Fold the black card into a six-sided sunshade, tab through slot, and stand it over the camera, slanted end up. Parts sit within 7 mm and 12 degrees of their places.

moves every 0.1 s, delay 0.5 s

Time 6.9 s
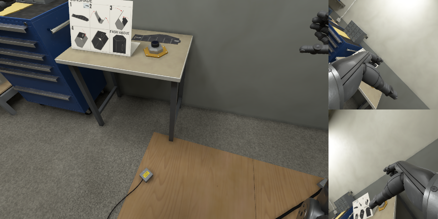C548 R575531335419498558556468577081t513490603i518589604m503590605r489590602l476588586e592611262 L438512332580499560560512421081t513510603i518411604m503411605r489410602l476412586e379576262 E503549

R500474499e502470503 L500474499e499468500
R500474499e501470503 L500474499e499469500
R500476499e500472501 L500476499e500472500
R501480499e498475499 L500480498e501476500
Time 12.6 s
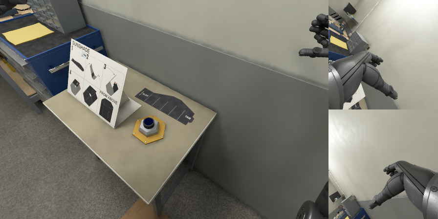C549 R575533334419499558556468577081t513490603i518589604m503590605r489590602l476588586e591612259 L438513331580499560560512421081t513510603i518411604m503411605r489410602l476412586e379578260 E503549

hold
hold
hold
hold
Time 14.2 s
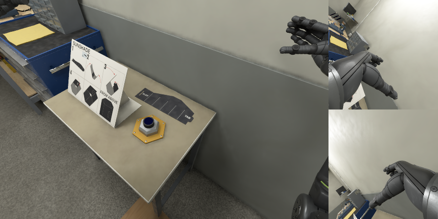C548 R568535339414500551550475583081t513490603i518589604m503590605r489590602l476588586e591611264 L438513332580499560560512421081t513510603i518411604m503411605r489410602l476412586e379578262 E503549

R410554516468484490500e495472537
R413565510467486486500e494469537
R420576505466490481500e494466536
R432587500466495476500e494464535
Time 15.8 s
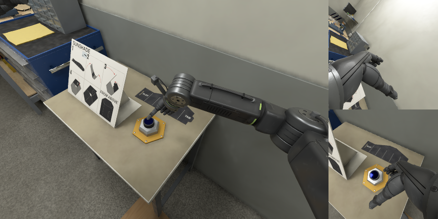C548 R491615349440579488542544579081t513490603i518589604m503590605r489590602l476588586e579576303 L439513332580499560560512421081t513510603i518411604m503411605r489410602l476412586e380578261 E503549

R558500532515503473500e484465506
R554493531514503477500e486467503
R548488528513503480500e488474502
R540487523511502484500e490478501
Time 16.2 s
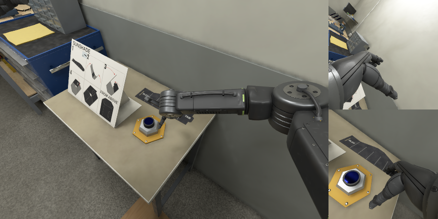C548 R504629354475597499554515583081t513490603i518589604m503590605r489590602l476588586e571562309 L439513332580499560560512421081t513510603i518411604m503411605r489410602l476412586e380578261 E503549

R531488517508502488500e493482500
R521492511505501492500e495488500
R512495505503501495500
hold
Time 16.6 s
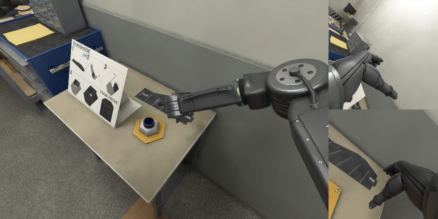C548 R522630366503599516556485581081t513490603i518589604m503590605r489590602l476588586e565551311 L439513332580499560560512421081t513510603i518411604m503411605r489410602l476412586e380578261 E503549

hold
hold
hold
R501501499
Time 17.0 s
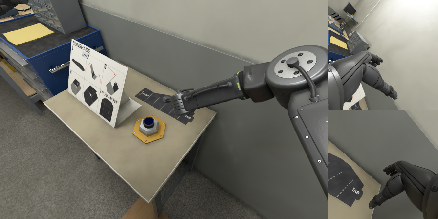C548 R532625372516596524555471578081t513490603i518589604m503590605r489590602l476588586e563545311 L439513332580499560560512421081t513510603i518411604m503411605r489410602l476412586e380578261 E503549

hold
R502502498
hold
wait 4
L502502499500500502500
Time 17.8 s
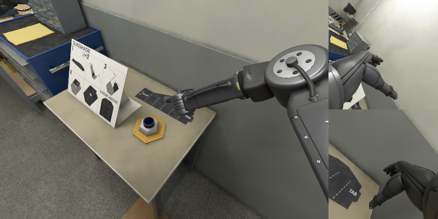C548 R533625372518595525555469578081t513490603i518589604m503590605r489590602l476588586e563544311 L439513332580499560560512421081t513510603i518411604m503411605r489410602l476412586e380578261 E503549

L505505501501501506500e500496503
L510509504501502511500e500496505
L515514506502503517500e502497509
L520519509503504523500e502496511
L524524511505505529500e503496512
L529529513507507535500e504496514
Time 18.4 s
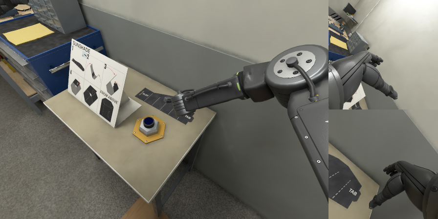C548 R533625372518595525555469578081t513490603i518589604m503590605r489590602l476588586e563544311 L439513332580500560560512421081t513510603i518411604m503411605r489410602l476412586e380578261 E503549

L533534513508509540500e504496516
L536539514510512545500e506496519
L539543514513514550500e507495521
L541548513516516554500e508494522
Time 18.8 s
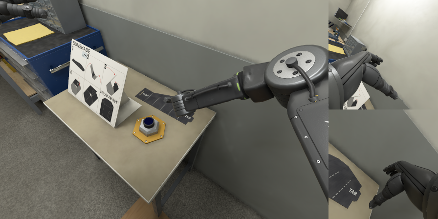C548 R533625372518595525555469578081t513490603i518589604m503590605r489590602l476588586e563544311 L442517334581511558555522419081t513510603i518411604m503411605r489410602l476412586e380578263 E503549

L543551511519519557500e509493523
L543554510522522560500e509493524
L542556509525525561500
L541558507528528562500
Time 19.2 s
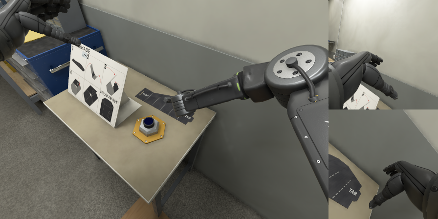C548 R533625372518595525555469578081t513490603i518589604m503590605r489590602l476588586e563544311 L453530340573544552528551419081t513510603i518411604m503411605r489410602l476412586e382578268 E503549

L539559505530531563500e512489525
L537558503532533563500e512487525
L533557502533535562500e511485524
L530556500534538560500e510484522
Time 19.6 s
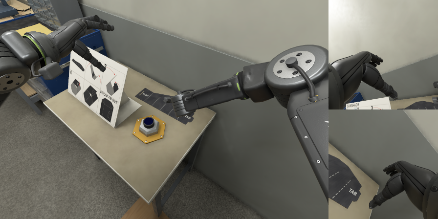C548 R533625372518595525555469578081t513490603i518589604m503590605r489590602l476588586e563544311 L466547344546572552473567431081t513510603i518411604m503411605r489410602l476412586e385576274 E503549

L526555499534539557500e510484520
L523553498533540554500e510483519
L519550497532540551500e510483518
L514548495530540548500e510482516
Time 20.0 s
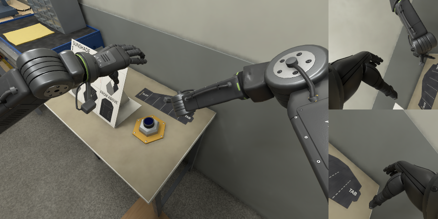C548 R533625372518595525555469578081t513490603i518589604m503590605r489590602l476588586e563544311 L476565347514573567415543470081t513510603i518411604m503410605r489410602l476412586e388574281 E503549

L511545494527539544500e508483514
L507541493525537540500e507482512
L504538494522535536500e505484510
L502533493519532531500e506485509
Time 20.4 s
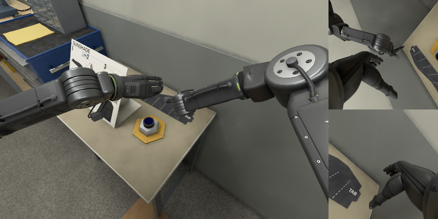C548 R533625372518595525555469578081t513490603i518589604m503590605r489590602l476588586e563544311 L484582348507549587403485517081t513510603i518411604m503410605r489410602l476412586e391570288 E503549

L500529494516528527500e506487508
L499524494513523522500e503487506
L499520495510518517500
L499514496507513512500
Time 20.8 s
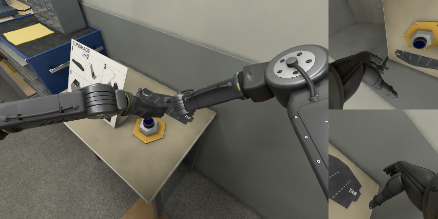C548 R533625372518595525555469578081t513490603i518589604m503590605r489590602l476588586e563544311 L488594347523531592430439538081t513510603i518411604m503410605r489410602l476412586e394565292 E503549

L499509497504508508500
hold
hold
hold
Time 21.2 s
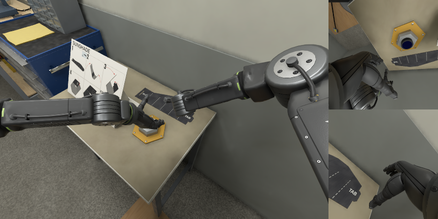C548 R533625372518595525555469578081t513490603i518589604m503590605r489590602l476588586e563544311 L489603345544524586467415540081t513510603i518411604m503410605r489410602l476412586e395561294 E503549

hold
hold
hold
L502501498
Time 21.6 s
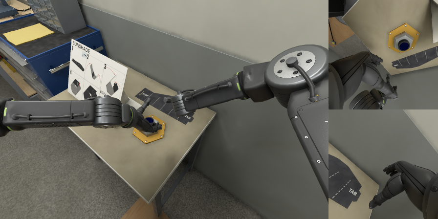C548 R533625372518595525555469578081t513490603i518589604m503590605r489590602l476588586e563544311 L489607344552524582482409538081t513510603i518411604m503410605r489410602l476412586e395560295 E503549

hold
hold
L501501498
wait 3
Rm500497500
Ri498500500m500480498r500487501l500496502
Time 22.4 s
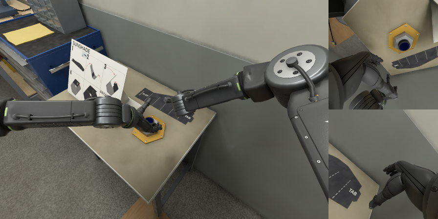C548 R533625372518595525555469578081t513490603i518589604m503590605r489590602l476588586e563544311 L489607344552524582482409538081t513510603i518411604m503410605r489410602l476412586e396560295 E503549

Ri496500500m501457483r500463494l502476506
Ri496500500m502453463r502447471l505451493
Ri497500500m501471463r502459456l506450469
Rm501489477r502483463l504472462
Rr501497483l501494473
Rm500499496l500501491
Rr500500496l500500495
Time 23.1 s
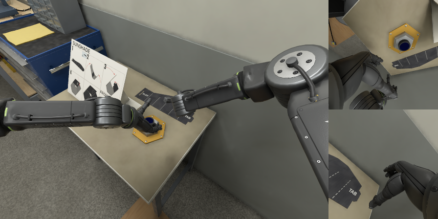C548 R533625372518595525555469578076t513490603i516589604m504567602r489574603l477580589e563544311 L489607344552524582482409538081t513510603i518411604m503410605r489410602l476412586e396560295 E503549

hold
Rm500500499 Li501500500r500513501l500504502
Li502500500m501500500r500537494l502524506
Lm502500500r502553471l505549493
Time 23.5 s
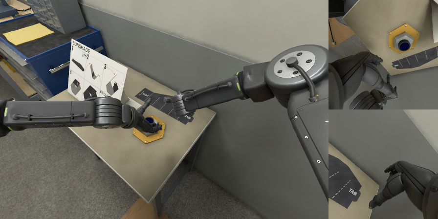C548 R533625372518595525555469578061t513489603i513589604m505537566r492534559l482533555e563544311 L489607344552524582482409538081t513510603i518411604m503410605r489410602l476412586e396560295 E503549

Lr502540456l506550469
Lr502519464l504528462
Ll501507472
Lr500500497l500500490
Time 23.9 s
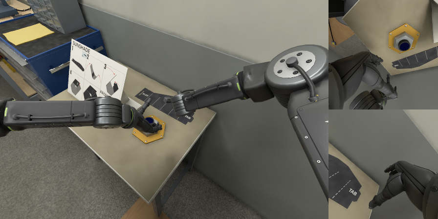C548 R533625372518595525555469578061t513489603i513589604m505537563r492534555l482533550e563544311 L489607344552524582482409538081t513510603i518411604m503410605r490413603l476413586e396560295 E503549

Rt500502500i500499500 L501501499t500499500i500504501m500502500r500500496l500500495
R501503500499500501500t500507501i500493501 L501503500t500493501i500510501m500507500
R501507500498500502500t500510499i500489496e505507500 L501505501t500488501i500514501m500512500r500500497
R501512501496500503500t500512494i500485489e510513499 L501509503t500485501i500512500m500512500
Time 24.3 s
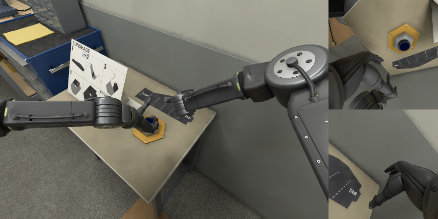C548 R533625372518595525555469578061t513489603i513589604m505537563r492534555l482533550e563544311 L489607344552524582482409538081t513510603i520411604m505411605r491466563l482468562e396560295 E503549

R501517502495500504500t500513489i500489490 L502512505t500487500i500511500m500512500
R502520503494500505500t500515497i500491502m500500499r500500499l500500499e509519499 L502514506t500488500i500511500m500512500e503503503
R502522503493500506500t500499499i500500498m501500500r500500501l501500500e510521498 L502515506t500487500i500511500m500512500
R502522503493501506500t500499495i500500495r500500501e508522498 L502516507t500494500i500505500m500510500
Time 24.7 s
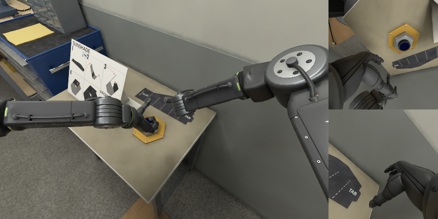C548 R533626372518595525555469578057t513492604i513586604m505537563r492534555l482533550e563544311 L489607344552524582482409538081t513508604i520416605m505413605r492467557l482468550e396560295 E503549

R502522503493501506500t500505497i501494496m500500499r500500499l500500499 L502516507500501500500t500496500i500504500m500505500
R503522504493501506500t499496499i499503499m499500500r500499500l500500501 L502516507t500501500m500501500
R502523504493500506500t500499497i500502499r500499500l500500501e504521497 L502516507t501489498i500508499m500505499r500499498l501499499
R503523503493500506500t500504500i500495498m500500499r500500499l500500499e504522497 L501516507t500498500i500501500m500501500r500499500l501500500
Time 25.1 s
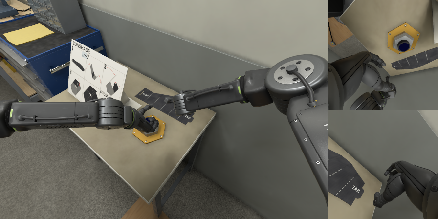C548 R533630372514597520556476579032t513509597i513570597m505537562r492534555l482533550e565550311 L489610345552524582482409538049t513492604i520432606m505429605r492467556l482468550e397561296 E503549

R502522503493500505500t500498500i500501499m500500501r500501500l500500499 L501515507i500499500
R502519502494500505500t500499498i500502499l501500500 L502513506r500500501l500500501
R501516502495500504500m500500501r500500501l500500501 L501511504
R501510501497500503500 L501508502
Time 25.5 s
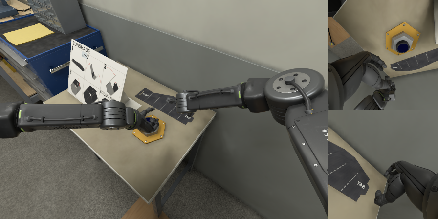C548 R533637374508599511558486580028t513511595i513567594m505537562r492534555l482533549e567556310 L490615348552524582482409538034t513485605i520438606m505438605r492467556l482468550e398563297 E503549

R501506500
hold
hold
hold
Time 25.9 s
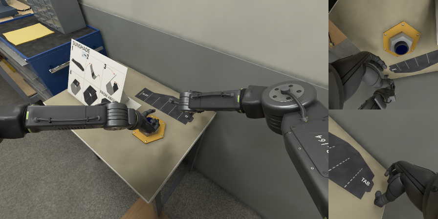C548 R534644375502600503559496581032t513509594i513569593m505537563r492534555l482533549e567563309 L490620351552524582483409538030t513482604i520440605m505439605r492466556l482467550e400565297 E503549

R500509499
R501518499e498516496
R501525499
R501528500500499500500
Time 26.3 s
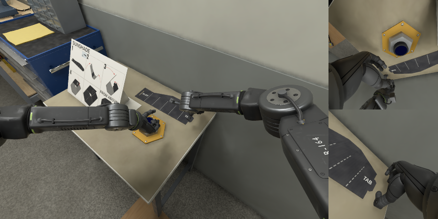C548 R534646375500600500559500581033t513508592i513570592m505537563r492534556l482533550e567565309 L490621351552524582482409538031t513483605i520439605m505439605r492466556l482467550e400566298 E503549

R501525500
R501521499
R500515499
R501511499
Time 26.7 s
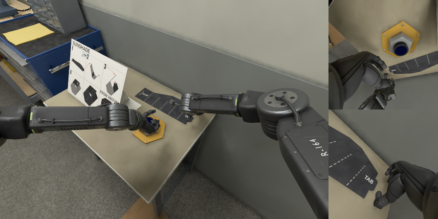C548 R534649375500600500559500581033t513508592i513570592m505537563r492534556l482533550e566567309 L490621351552524582483409538031t513483605i520439605m505439605r492466556l482467550e400566298 E503549

R500508499
R501505499
hold
R501505499
